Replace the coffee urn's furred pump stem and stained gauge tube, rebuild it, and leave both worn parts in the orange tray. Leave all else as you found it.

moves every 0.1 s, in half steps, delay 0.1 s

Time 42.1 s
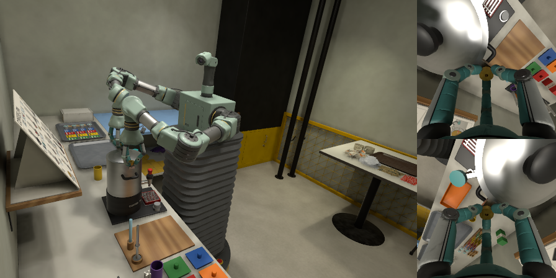C521 R408626541500600500425500433020t500483646i515509646m484510646e386557608 L435626499500600500597500522020t500518646i515491646m484491646e495589470

R500498502500502500500t500508496i491495495m510495495 L500498500500502500500t500492497i489504495m509506495
R500498502500510500500t500501500i499500500m501500500 L500498500500510500500t500500501i500500501m501500500
R500498502500538500500t500498500i501501500m499501500 L502498500500538500500t500502500i501499500m499499500
R500498502500570500500t500497500i502501500m498501500 L502498500500572500500t500502500i502499500m498499500
R500498502500606500500t500497500i503502500m497501500 L502498502500608500500t500503499i503498499m497498500e502480498
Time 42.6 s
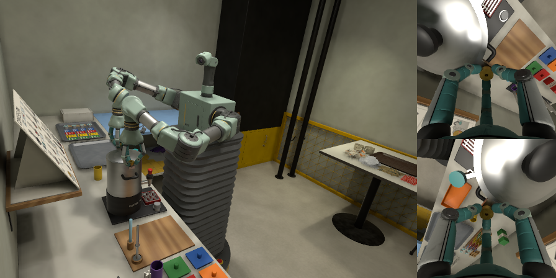C521 R408626541500600500419500442024t500481646i517510646m483511646e386558608 L435626499500600500599500512024t500520647i517490647m483490646e495588470

R502498502500630500500t500497500m496501500 L502498502500632500500t500504500i504498500m496497500
R504496502500646500500m498501500 L502496504500646500500t500504500i504498500m496498500
R504496502500652500500t500498499 L502496502500652500500
R504496502500654500500t500498500m499501500e493528492 L502496502500654500500
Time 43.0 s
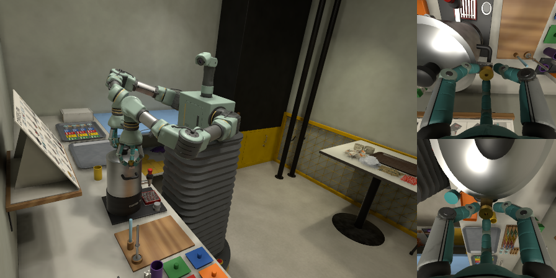C521 R408626541500600500400500509030t500478646i520512646m480512646e386560608 L435626499500600500583500444032t500524646i521488646m479488646e496583469

R502498502500654500500i501501500 L502498502500654502500
R502498502500654500500i502501500 L502498502500652502500
R500498502500654500500t500499500 L502496502500652500500
R502498502500654500500m499500500 L502496502500654500500
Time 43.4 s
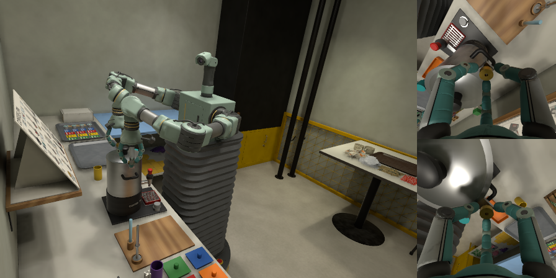C521 R408626541500600500441500581033t500476646i521513646m479512646e384564608 L435626499500600500512500401034t500525646i522487647m478487646e498577469

R502498502500654500500 L502496502500654500500
R502498502502654500500 L502496502500654500500
R502498502500654500500 L502498502500654500500e500478504
R502496502500654500500 L502496502500654500500
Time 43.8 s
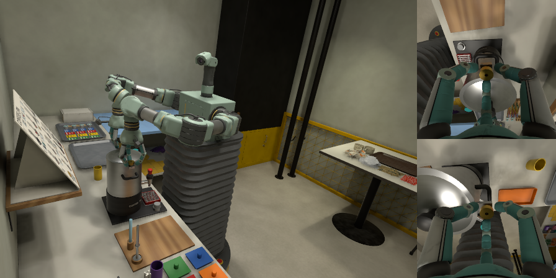C521 R408626541500600500523500597034t500475646i522513646m478512646e384568607 L435626499500600500433500426034t500525646i522487647m478487646e499571469

R502498502500654500500 L502498502500654500500
R502496502500654500500 L502496502500654500500
R502498502500654500500 L502498502500654500500
R502498502500654500500e497540490 L502496502500654500500
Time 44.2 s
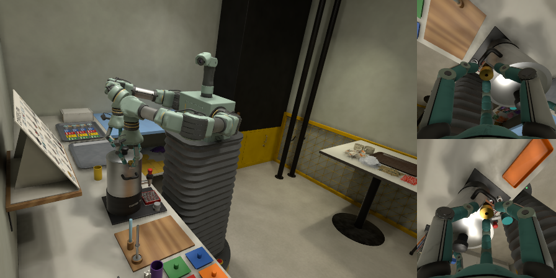C521 R408626541500600500589500547035t500475646i522513646m478512646e383572607 L435626499500600500400500502034t500525646i522487647m478487646e499567470

R502498502500652500500 L502496502502654500500
R502498502502652500500 L502496502502652500500
R502498502500654500500 L502498502500652500500
R502498502500654500500 L500498502500654502500
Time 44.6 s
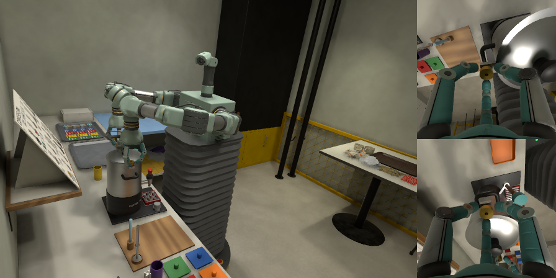C521 R408626541500600500593500464035t500475646i522513646m478512646e383579605 L435626499501600500436500577034t500525646i522487647m478487646e499563471

R502496502500654500500 L502498502500654502500
R502496502500654500500 L502496502500654500500
R502498502500652500500 L502496502500652500500
R502498502500640500500 L502498502500640500500
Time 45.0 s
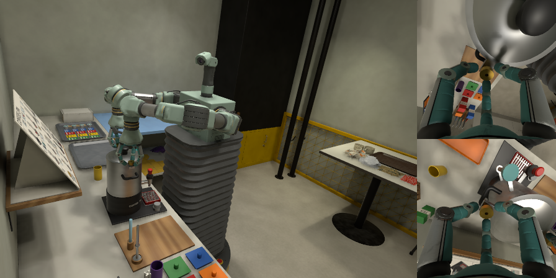C521 R408625541500600500534500406035t500475646i522513646m478512646e383584604 L435626499500600500516500599034t500525646i522487647m478487646e499559472

R502498502500620500500e505538488 L502498502500620500500
R502498502500580500500 L502498502500582500500e496502502
R502498502500544500500
hold
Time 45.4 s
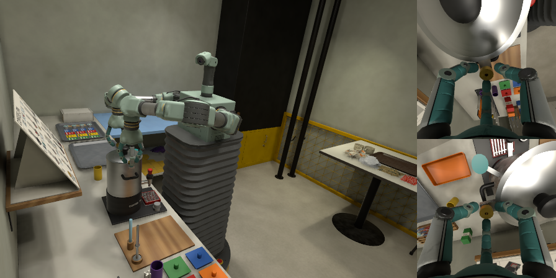C521 R408626541500600500472500404035t500475646i522513646m478512646e383589603 L435626499500600500571500570034t500525646i522487647m478487646e500558473

hold
hold
hold
R502498502500498500500t500507500i493496500m507496500 Lt500495500i496503500m506504500
Rt500501500i497498499m503499499 L502498500500498500500m508505500
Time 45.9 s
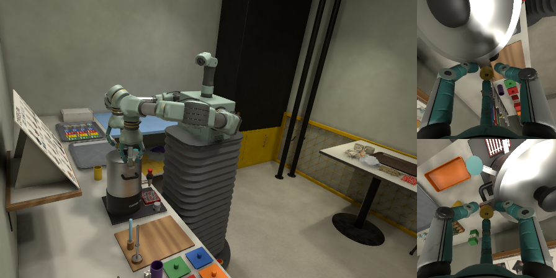C521 R408626541500600500468500405034t500475646i522513646m478512646e383590603 L435626499500600500574500568034t500525646i522487647m478487646e500558473

R502498500500496500500t500507498i491494496m510495496 Lt500495500m504502500
R502498500500496500500t500504500i496498500m504498500 L502498502500496500500t500495500i496502500
R502496502500492500500t500503501i502501501m498501501 L502498502500492500500t500500499i496502500m499499500
R502496502500484500500t500501500i499499500m502499499 L502498502500482500500t500498499i497501499m504502499
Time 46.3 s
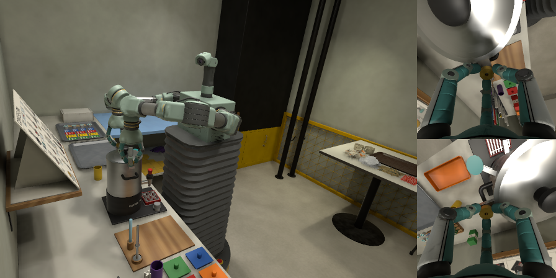C521 R408626541501600500470500405023t500481646i517510646m483510646e383589603 L435626499500600500573500569024t500520647i517490647m483490647e500558472

R502498502500458500500t500506496i490494494m511494494 L502498502500458500500t500494497i493504496m510506496
R502498502500430500500t500512493i483490490m519490489 L502498502500430500500t500492497i492505495m510506495
R502498502500398500500t500513493i483490490m519490489 L502498502500400500500t500491496i490506494m511507494
R502496502500378500500m518491490 L502498502500378500500t500489496i488506494m512508494
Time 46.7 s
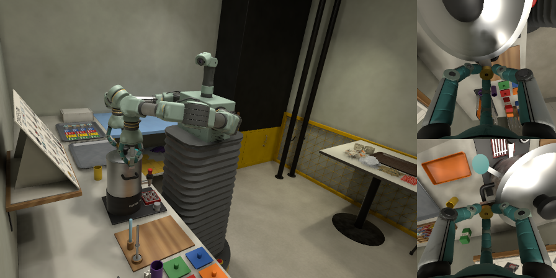C521 R408626541501600500495500400021t500482645i515509645m484509645e383587603 L435626499501600500553500585021t500519646i516491646m485491646e500559472

R502496502498364500500m517491491 L502496502500364500500t500489495i487506493
R502496502498360500500i485490492 L502496502500358500500
R502496502500358500500 L502496502498356500500i487507493m513508493
R502496502500358500500 L500496502498356500500
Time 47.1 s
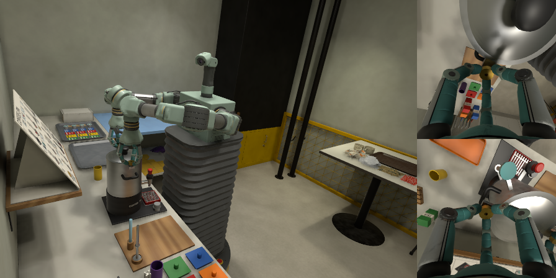C521 R408626541500600500564500423020t500482645i515509645m484509645e383581605 L435626499501600501482500598020t500519646i516491646m485491646e500562471

R502496502500356500500t500510495i488492493m514493492 L502496502498356500500
R500496502500356500500t500508496i491494495m511494494 L500498502500358500500t500489495i486508493
R502496502500356500500i490493495m512494494 L502498500500358500500t500487494i484509491m516509491
R502496500500360500500t500510495i488492493m514493492 L502498500500358500500t500490495i487507493m513508493
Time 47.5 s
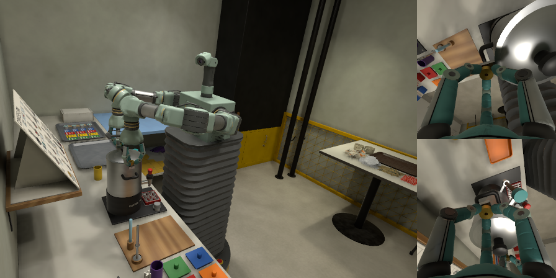C521 R408626541500600501600500492021t500481645i515509645m484509645e383575606 L435626499500600500417500556020t500519646i516491646m485491646e499565471

R502496500500370500500t500512494i486490492m516491491e502480500 L502496500500370500500e494528496
R502496500500384500500t500510495i488492493m514493492 L502498500500384500500t500489495i487508493m514508492
R502496500500404500500t500508496i491493495m511494494 L502498500500404500500t500487494i485509491m516509491
R502496500498418500500 L502498500498418500500t500489495i487508492m514508492
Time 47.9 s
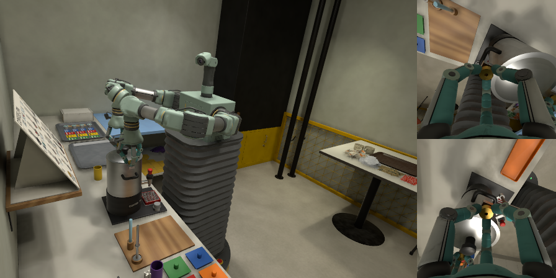C521 R408626541500600501581500559021t500482645i515509645m484509645e383571606 L435626499500600501401500488020t500518646i516491646m485491646e499569470

R502496500498420500500 L502496500498420500500t500488494i484509491m515510491
R502496502498416500500t500508497 L502496500500416500500t500486493i483510490m517511489
R502496500500412500500t500509496i489492494m513492493 L502498500500412500500t500485493i482511489m518511489
R502496500500410500500t500508496i491494495m511494494 L502498500500408500500
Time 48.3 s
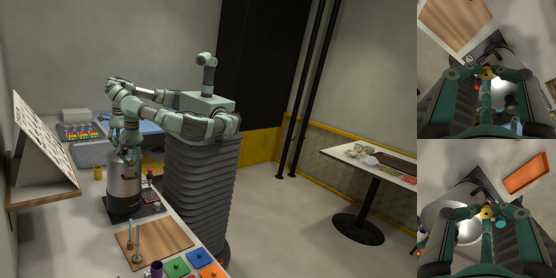C521 R408626541500600500546500589021t500481645i516509645m484509645e384568607 L435626499500600500416500445020t500518646i516491646m485491646e499571469

R502498500500408500500t500509496i489494495m512493494 L504498502500408500500
R502498502500408500500t500510495i487493493m513492492 L504498502500408500500
R502498502500408500500t500512495i485491492m515490491 L504498502500408500500
R502498502500410500500t500513494i484491491m516489490 L502498502500410500500
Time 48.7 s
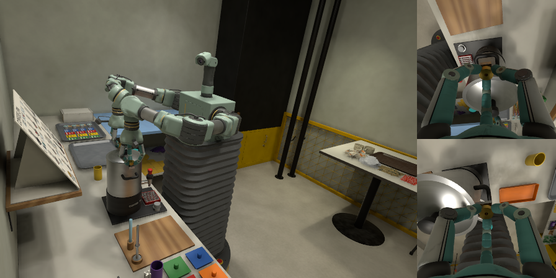C521 R408626541500600500497500600021t500482645i516509645m485510645e384565607 L435626499499600500454500411020t500518646i516491645m485491646e499574469

R502498502500416500500 L502496502500416500500
R502496502500428500500i485491492 L502496502500428500500
R502494502500450500500 L502494502500450500500
R504492500 L502492502t500490496i488508494m513507494
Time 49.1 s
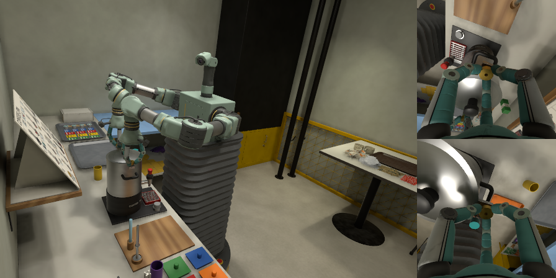C521 R408626541500600500453500588020t500482645i515509645m485509645e385563607 L435626499499600500498500400020t500518646i516491645m485491646e498576469

R502490500 L502490502
R502490502 L502490502
R502492502 Lm513507493
hold
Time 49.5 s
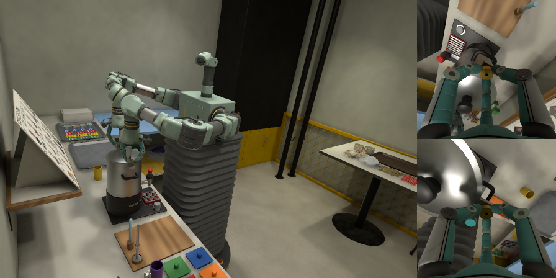C521 R408625541500600500447500585020t500482645i515509645m485509645e385562608 L435625499499600500506500400020t500519646i517491646m485491646e498575469

hold
R502502502 L502492502
R502506502 L504486502
L504482502
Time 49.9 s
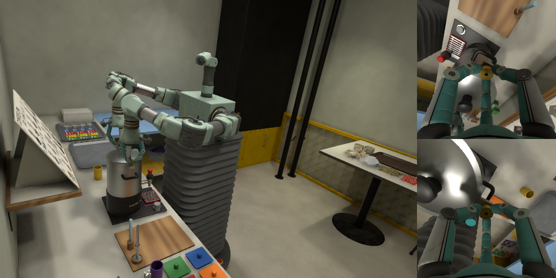C521 R408625541500600500447500585020t500482645i515509645m485509645e385563607 L435624499499600500505500400020t500519646i517492646m485491646e498575469

L502482502
hold
L502492502
hold
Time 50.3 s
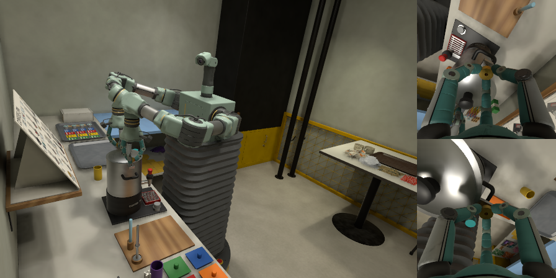C521 R408626541500600500447500585020t500482645i515509645m485509645e385563607 L435622499499600500505500400020t500519646i517492646m485491646e498574469

hold
R502498502500502500500t500507497i493495496m508495496 L502498502500502500500
R502498502500508500500t500499500i499500500m501500500 L502498502500508500500
R502498502500536500500t500498500i501501500m499501500 L502498502500536500500
R504496500500566500500t500497500i502501500m498501500 L502496502500566500500
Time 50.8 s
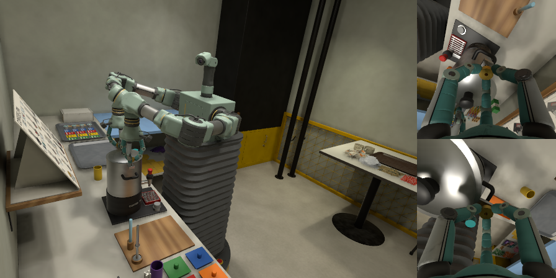C521 R408626541500600500449500586023t500481645i516510645m484510645e385563607 L435622499500600500503500400020t500519646i517492646m485491646e498573469

R502498500500602500500 L502496500500602500500
R502496500500624500500i501501500 L502496500500624500500e498482504
R502498502500638502500 L502498500500638500500t501488494i485509491m514509492
R502498502500640502500 L502498502500640502500t501486493i483510490m516510490
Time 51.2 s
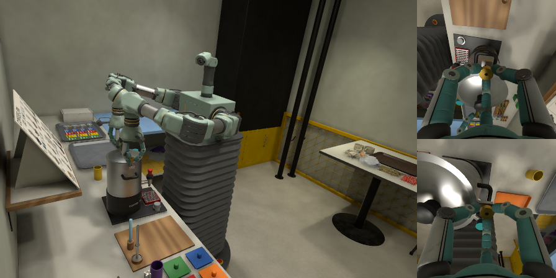C521 R408626541500600500501500600027t500478645i518511646m482511645e384566607 L435622499500600500450500413020t500519646i517492646m485491646e499570470

R502498502500632500500 L502496502500630500500t501485493i481511489m517511489
R502496502500614500500e496530494 L502496502500614502500t501485493
R502498502500578500500i501501500m499500500 L502496502500578500500t501485493
Rt500499500i502501500 Lt501485493
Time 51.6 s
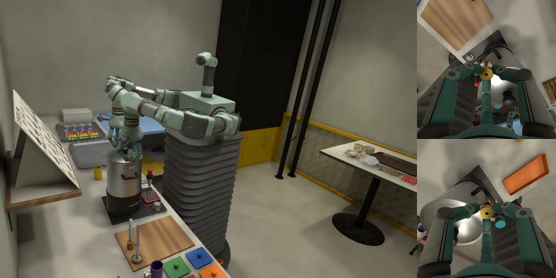C521 R408626541500600500566500575027t500478645i518511646m482511645e383570607 L435622499500600501406500466020t500518646i517492646m485492646e499566470

hold
Rt500498501m498501501 Lt501490495i486508493m511507494
Rt500498501i502501501 Lt501490496
Rt500498501m498501501 Lt501490496
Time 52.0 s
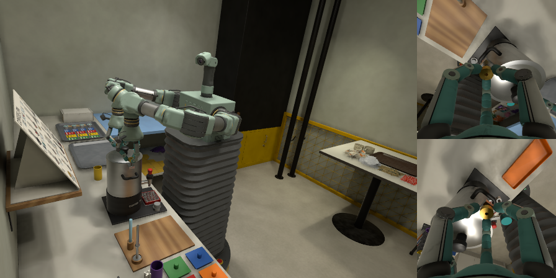C521 R408626541500600501574500567030t500477646i520512646m480511646e383571606 L435622499500600501403500478020t500519646i517492646m485492646e499566470

Rt500503501i498498501m503498501 Lt501489495
Ri497498500
R502498502500498500500t500505500i496497500m504498500 L500498502500498500500
Rt500505500i496497500m505497500
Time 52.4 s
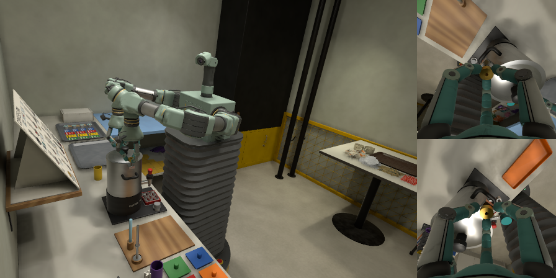C521 R408626541500600501574500567027t500479647i519511647m482510647e383571606 L435622499500600501403500477020t500519646i516492646m485492646e499566470

R502498502500494500500t500505500i496498500 L500498502500494500500
R502496502500490500500t500503499i496498498m504498498 L502498502500490502500
R502498502500476500500t500508496i489494494m511494494 L502496502500476502500
R502498502500458500500t500513493i484490490m517491490 L502496502498458500500t501489495m511506495
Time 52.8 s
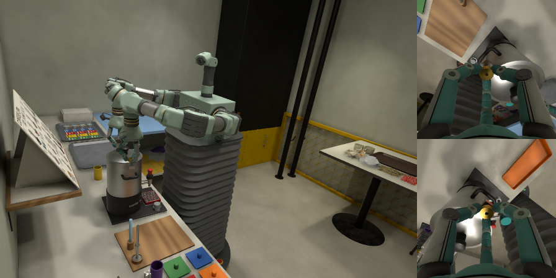C521 R408626541500600501572499570023t500481647i517510647m484509647e383570606 L435622499500600501404500474020t500519646i516492646m485492646e499567470

R502498502498436500500t500513493i484490490m517491490 L502496502498436500500
R502496502498418500500 L502498504500420500500
R504496502500408500500t500514493i484488491m520491489 L504498504500408500500
R504496502500402500500i485486490m522493488 L504498502500402500500t501488495i485509492m513507493
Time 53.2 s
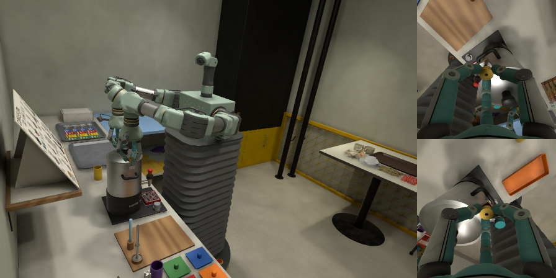C521 R408626541500600500543500590020t500482646i514512645m483506646e384568607 L435622499500600500418500442020t500519646i516491646m484491646e499568470

R502496502500400500500t500514493i486484490m522496489 L504498502500400500500t501487494i484510491m515508492
R500494504500398500500i487481490m522499490 L502498502500398500500t501485493i482511489m517509490
R500494504500402500500i489479490m522501490 L500498502500404500500t501485492i481512488m518510489
R500494504500412500500i492476490m523504490 L500496502500412500500t501485493
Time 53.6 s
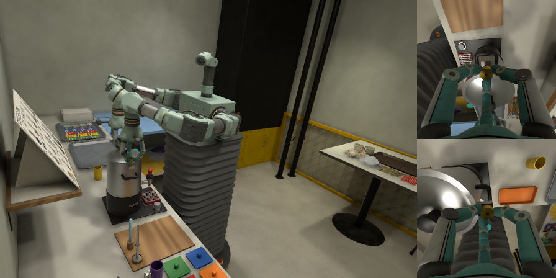C521 R408626541500600500490500599020t500483646i510516645m483500645e384565607 L435622499500600500461500408020t500518646i516491646m485491646e499571469

R500494504500432500500i492475490m524505490 L500496504500434500500t501485493m517510490
R498494500498458500500i486479488m520502491 L502494504500460500500t501485493
R496492498i481483487m516499492 L500492502t501490496i486509493m511506495
R494490496i478486487m513498493 L500490500t501490496
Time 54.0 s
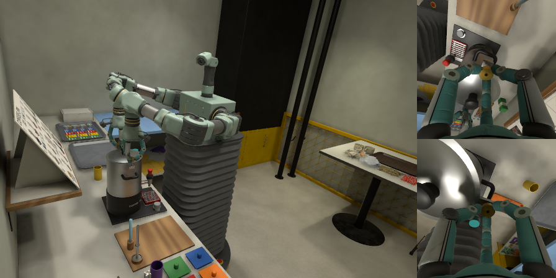C521 R409626542500600501455499589019t500483645i522508647m490508644e385564607 L435622499499600500496500400020t500518646i516491646m485492646e498573469

R494488496 Lt501490495
Lt501489495i486509492
hold
hold
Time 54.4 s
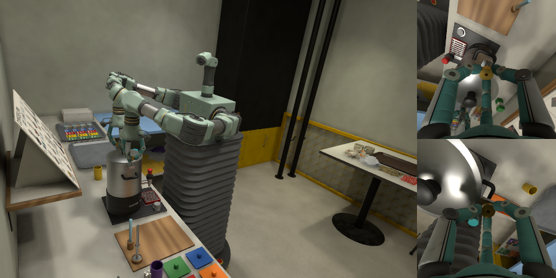C521 R409625541500600500453500588019t500484645i521509647m490508644e385563608 L435621499499600500497500400020t500518646i516491646m484491646e498572470

R498496500
hold
Rt501512494i478486487m512498495 L500496502t501490495i487509492
R498488500i479486487m510499495 L502488502
R500480500t501511495i479487488m510499496 L502480502t501491496i488508494m510505495
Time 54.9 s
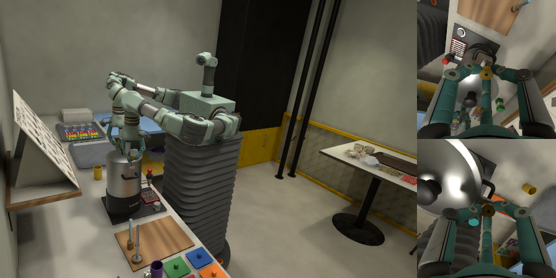C521 R408624541500600500453500588019t500483645i521509647m490508644e385563608 L435621499499600500497500400020t500518646i516491646m484491646e498572470

R500466502 L508470497t501491496i489508494
R498458506t501510495m509499496 L515466487500498500500t501491496
R485452519500504502500t501510495i480487488m508499496 L537472461500496500500t501491496
R469454539500508502500t501509496m508499497 L561484435500492500500e566502471
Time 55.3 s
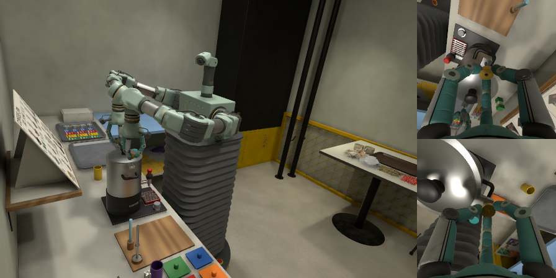C521 R408620541500600500454500589019t500484645i521510647m490508644e385559609 L436617498499600500497500400021t500519646i516491646m485491646e501569469

R439468569500522500500t501509496i480488488m507500497 L589500407500484500500
R417486595500538500500 L606508387500478500500
R397500614500560500500t501509496 L615514377500470500500
R387506625500582500500t501509496i480488488 L617516374500468498500
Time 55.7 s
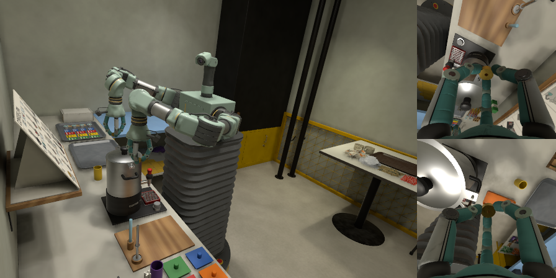C521 R398615552500600500466500594019t500484645i521510647m489508645e383558624 L450617483499600500506500400021t500519646i516492646m485491646e519571462

R384508629502600500500t501509496 L617524374500464498500
R382508632502612500500t501509496 L613536379500464498500
R382510632502616502500t501509496 L600570392498464498500
R382510630502618502500t501509496m507500498 L581604411498464500500
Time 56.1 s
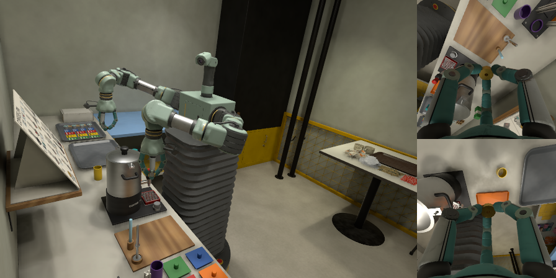C521 R379617572500600500520500598019t500484645i520511646m489508645e382563645 L468621462500600501526501403021t500519646i516492646m485491646e540575459

R384514629502618502500t501509496 L554638444498464500500
R384522629500620502500t501508496 L532656469500464500500
R386538627500620502500t501508496i481486489m508500497 L513666489500464500500t501490496m511505495
R389556623502620500500t501508496 L506670498500464500500t501489495i486509492m513506493
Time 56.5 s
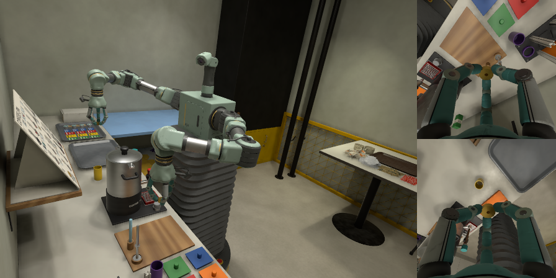C521 R359620593500600501577500564020t500484645i519511646m488508645e384568661 L477643453500600500544500410020t500519646i516492646m485491646e547589459

R400580612502618500500t501508496m509501497 L502672502498464500500t501488494i485510491m515507492
R412602601502618500500t501508496 L502672502498468500500t501488494m514508492
R428626582502618502500t501508496 L502666502498474500500t501488494
R443642567502620502500t501508496 L504654502500482500500t501488495i485509492
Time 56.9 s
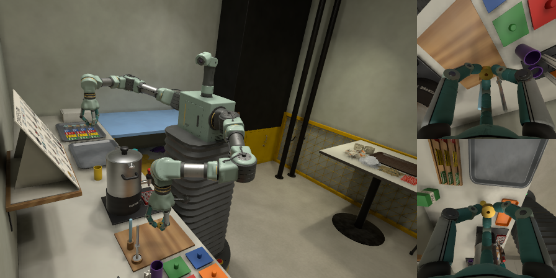C521 R343633611501600501600499503020t500484645i519511646m488508646e385578667 L477672452500600500561500421020t500518646i517492646m485491646e546603461

R461656545500620502500t501508496 L502624504
R476664530500616502500t501508496 L504592502
R489670517500606502500t501508496 L502560502
R497670508500592502500t501508496 L502538500t501490496i487508493m511506495
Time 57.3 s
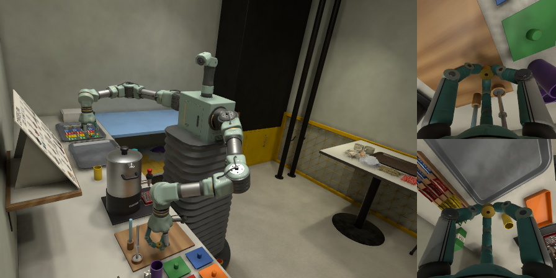C521 R336659618502600501581499441020t500483645i519511646m488508646e385590667 L477692452501600500565500424020t500518646i516492646m485491646e544613463

R502664504500568502500t501508496 Lt501492496i489507494m509504496
R502652502500548502500t501508496i481486488 L502508502t501492496
R504622502500526502500t501508496 Lt501492496
R504592502t501508496 Lt501492496
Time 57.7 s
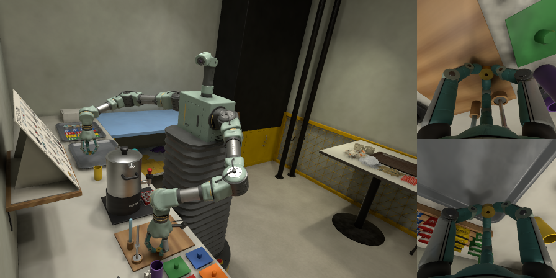C521 R335686619502600501553500415020t500483645i519511646m488508646e384603662 L477696452500600500565500424021t500519646i517492646m485491646e543614463

R502558500t501508497 Lt501490496i487508493m510506495
R504536500t501509497 Lt501489495i486509492m512507493
R502518500t501509496 Lt501488494i485510491m514508492
Rt501509496 Lt501488495
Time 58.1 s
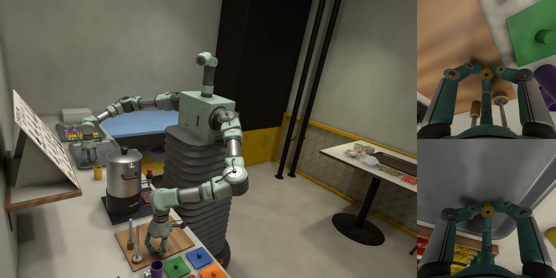C521 R336696619501600501550500414020t500483646i519510646m488508646e385608660 L477696453500600500565500424020t500518646i517492646m485491646e543614463

Lt501488495
Lt501488495i485509492m513507493
hold
hold
Rt501504498i490493495m504500498 Lt501494498i492505497m507504497
